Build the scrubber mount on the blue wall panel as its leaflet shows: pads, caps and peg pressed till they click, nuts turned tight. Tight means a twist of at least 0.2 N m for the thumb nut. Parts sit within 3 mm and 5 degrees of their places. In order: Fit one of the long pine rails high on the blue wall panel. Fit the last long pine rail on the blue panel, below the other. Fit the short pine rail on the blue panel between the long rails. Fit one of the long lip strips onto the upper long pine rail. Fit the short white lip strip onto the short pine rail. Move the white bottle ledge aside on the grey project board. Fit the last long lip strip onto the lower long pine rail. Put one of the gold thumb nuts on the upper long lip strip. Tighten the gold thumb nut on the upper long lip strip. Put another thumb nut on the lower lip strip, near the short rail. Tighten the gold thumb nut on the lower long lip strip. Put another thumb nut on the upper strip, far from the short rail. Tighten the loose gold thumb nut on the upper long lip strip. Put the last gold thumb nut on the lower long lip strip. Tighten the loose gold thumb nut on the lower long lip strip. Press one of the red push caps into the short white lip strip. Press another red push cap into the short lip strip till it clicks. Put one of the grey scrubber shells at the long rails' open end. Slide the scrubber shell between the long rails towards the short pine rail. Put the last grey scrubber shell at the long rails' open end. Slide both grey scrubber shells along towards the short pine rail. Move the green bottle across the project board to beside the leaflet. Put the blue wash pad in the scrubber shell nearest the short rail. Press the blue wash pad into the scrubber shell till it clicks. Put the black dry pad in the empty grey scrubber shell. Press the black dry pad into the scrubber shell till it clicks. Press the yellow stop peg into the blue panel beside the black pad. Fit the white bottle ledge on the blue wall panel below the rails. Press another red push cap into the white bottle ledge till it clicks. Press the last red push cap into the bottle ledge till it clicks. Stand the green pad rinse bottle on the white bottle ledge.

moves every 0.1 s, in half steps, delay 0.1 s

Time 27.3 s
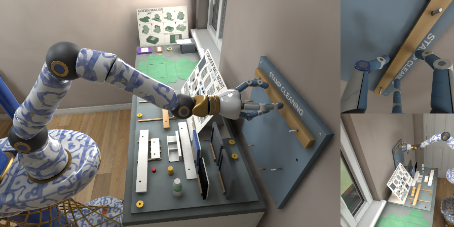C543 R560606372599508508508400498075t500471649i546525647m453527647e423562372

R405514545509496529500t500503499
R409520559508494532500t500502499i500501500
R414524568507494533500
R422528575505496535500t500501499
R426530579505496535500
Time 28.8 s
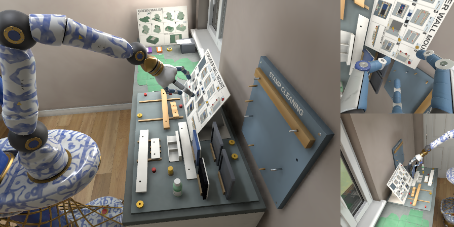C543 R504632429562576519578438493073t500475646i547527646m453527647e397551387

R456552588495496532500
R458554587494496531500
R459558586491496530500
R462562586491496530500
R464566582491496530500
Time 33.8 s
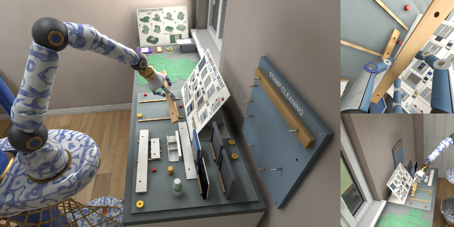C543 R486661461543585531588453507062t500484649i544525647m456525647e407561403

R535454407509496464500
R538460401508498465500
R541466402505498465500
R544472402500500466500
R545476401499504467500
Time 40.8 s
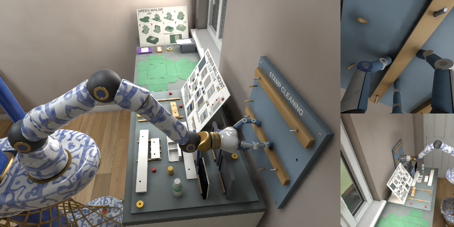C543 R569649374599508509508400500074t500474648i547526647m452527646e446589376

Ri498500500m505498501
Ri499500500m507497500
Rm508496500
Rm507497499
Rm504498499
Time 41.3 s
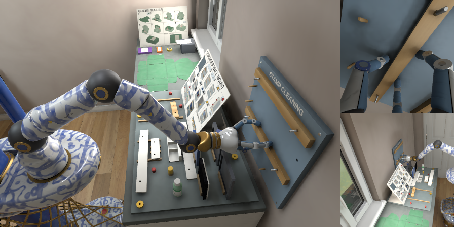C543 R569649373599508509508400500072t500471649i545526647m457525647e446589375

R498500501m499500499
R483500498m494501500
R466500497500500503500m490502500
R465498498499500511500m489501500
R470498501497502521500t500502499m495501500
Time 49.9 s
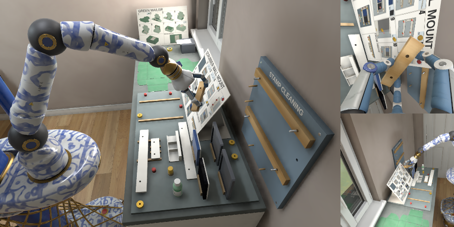C543 R520638426561577517571456444062t500485648i544526646m456526647e410557391

R529478466524520475500
R529480469525520477500
R530482470525518477500
R530484473525518477500
R531486475524518475500
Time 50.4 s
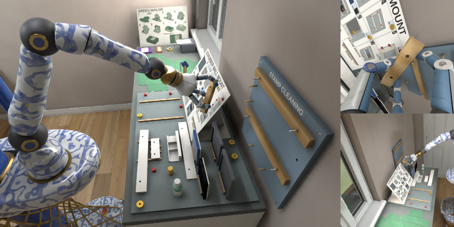C543 R528633418578560520552457426062t500485648i544526646m456526647e410556387

R528486477525518477500
R529488479525518477500
R530490480527516476500
R533490483527514476500
R531490485528514477500
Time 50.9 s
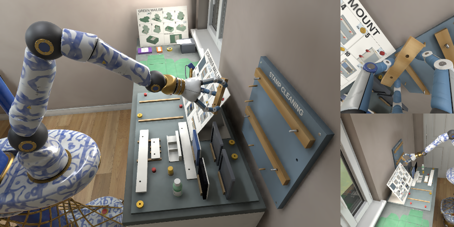C543 R537628412592535517528470409062t500485648i544526646m456526647e416559384

R533492486528514477500
R535494489527514476500
R538496492527512476500
R539498494528510477500
R540498495526508478500
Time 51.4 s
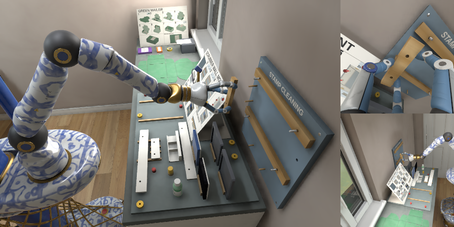C543 R546626409598514512513487402062t500485648i544526646m456526647e424564385

R541498500517506483500
R537500501508504491500
R521500501505500496500
R506500501502500499500
hold
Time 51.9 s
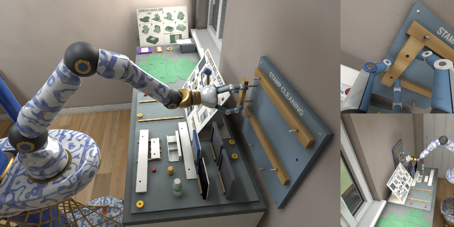C543 R556626408600501508508500400062t500485648i544526646m456526647e433572386

hold
R507500505500498500500
R512498505498494501500
R514498504
R513500503
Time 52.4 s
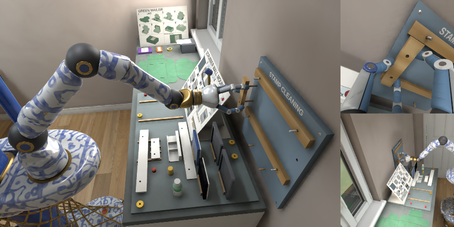C543 R557626409599501510510499401062t500485648i544526646m456526647e434573385

R511500504
R510500502
hold
hold
R500498500
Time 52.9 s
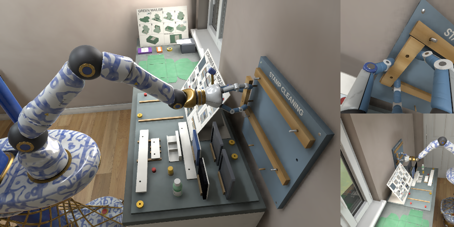C543 R559626410599501510510499401062t500485648i544526646m456526647e435575385

hold
R502500499
R510500500
R517498502501500502500
R521500501
R521500501
R521500501
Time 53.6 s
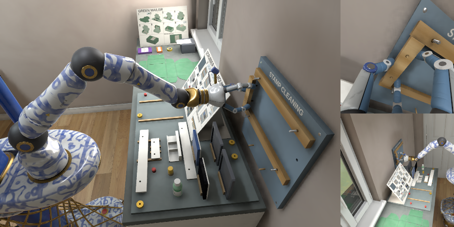C543 R563626410599502510510500401062t500485648i544526646m456526647e436576385

R520498502
hold
R503500500
Ri500499500m501499499
hold
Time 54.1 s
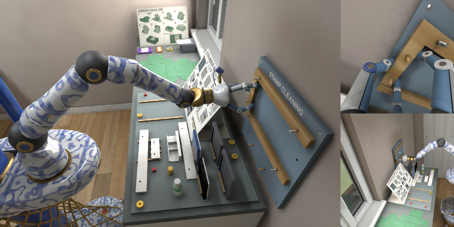C543 R566626410599502510510500401062t500485648i544526646m456526647e438579386

R502500499t500496499i502501500m498500500
Ri503499500m497498500
Rt500496499i504498500m496497501
Rt500496499m497497501
Rt500496499i504499501m499499501
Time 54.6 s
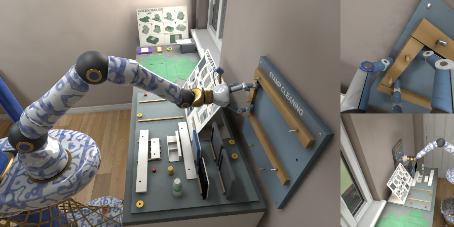C543 R566626410599502510510500401068t500481647i546527646m453526647e438579386

Rt500494499i502499501m502500500
Rt500493500i500500501m505501500
Rt500491501i497501501m506502500
Rt500490501i495501500m502501499
Rt500490501i494501500m499500500
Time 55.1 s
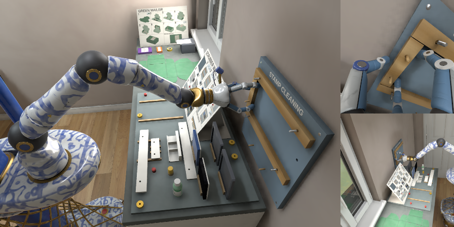C543 R566626410599502510510500401074t500469647i546527647m457527647e438579386

Rt500492500i494501499
Rt500495500
Ri498500499
R497500500i502499499
R483500498i506498500m499499500
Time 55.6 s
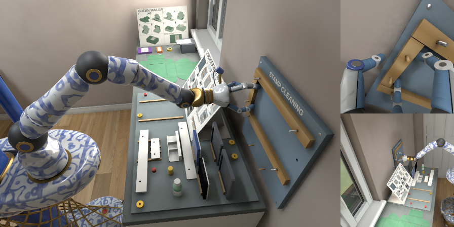C543 R566626410599502510510500401078t500461647i541528646m455527647e438579386

R461500496
R437498495488498502500t500501500i503500501m499500500
R421496492475496505500t500502500
R411498490467496507500
R409498490465496508500t500502500
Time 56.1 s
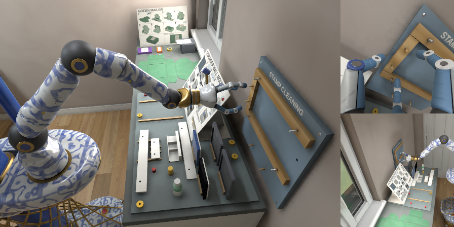C543 R552626409599505512512489401080t500463647i547527646m454527647e431571385

R416500489462494508500e436450504
R423500491461494509500
R430500490461494509500
R434500489461492509500m499500499
R440500490462490508500
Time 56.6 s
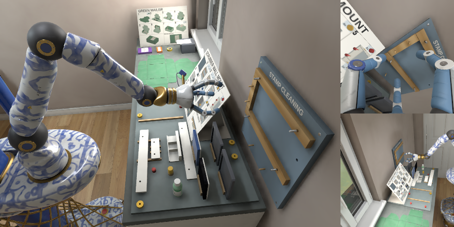C543 R531626406598517514520457412079t500464647i546527646m454527647e415558385

R444500492462490508500
R447500492461490506500i501500500
R448502491461488506500
R451502491462488508500
R454502491462488508500
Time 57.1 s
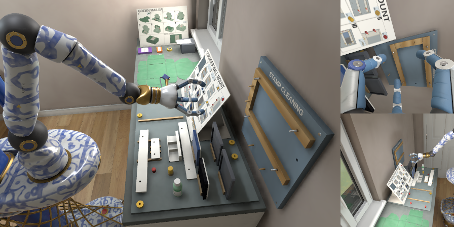C543 R514627404594529516532429437080t500464647i547527646m453527646e399550380

R457502492464486506500
R460500492465486508500
R461500491465486508500
R461502491464484506500
R462504492464482506500
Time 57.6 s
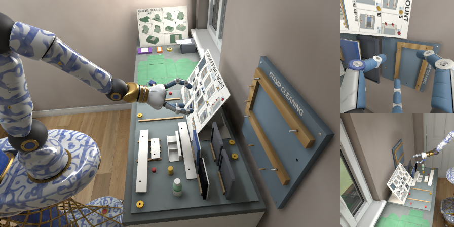C543 R504627402591539517543417465080t500464647i547527646m453527646e390548376

R465504492465482508500
R468504493467482507500
R468504493467482507500
R468504493467482507500
R470504491467480507500
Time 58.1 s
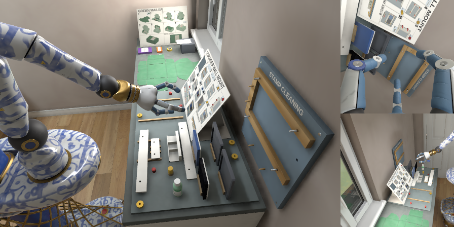C543 R495629400585550518550414500080t500464647i547527646m453527646e382546371

R471506493467478507500
R472506492467478507500
R472506492468478505500
R474506493468478505500
R475506492468476505500
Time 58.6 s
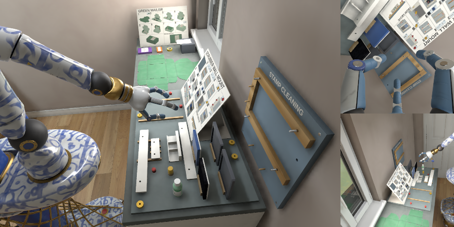C543 R486631398578560518550423539080t500464647i547527646m453527646e373545368

R477508491469476507500
R477508491469476507500
R477508491469476507500
R478508492471474506500
R478508492472472507500e487502506
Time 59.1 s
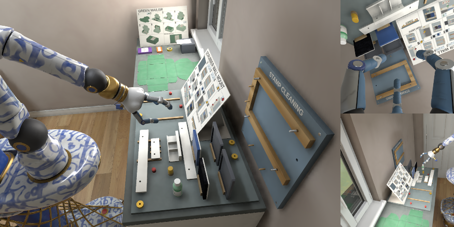C543 R480633396571568517543439566080t500464647i547527646m453527646e369546370

R479510494472472507500e489502506
R479510494474472506500
R481510492474472506500
R481510492474472506500
R481512492474472506500
